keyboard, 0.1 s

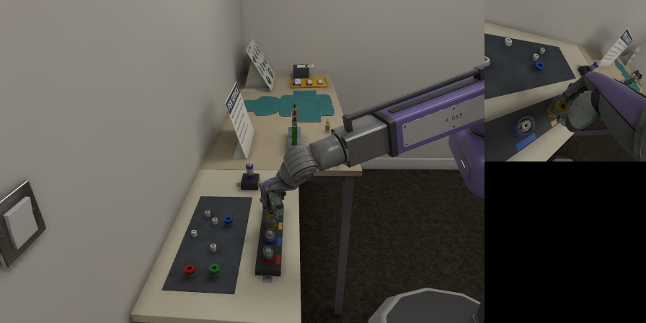R 47 607 856, -1 100 -1, -47 0 88, 19, tips 15 30 121, 24 64 123, 6 64 123, -8 28 64, -17 31 56. Base. Camera 671, -3 46 89, 100 6 0

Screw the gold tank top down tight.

> e11 x15
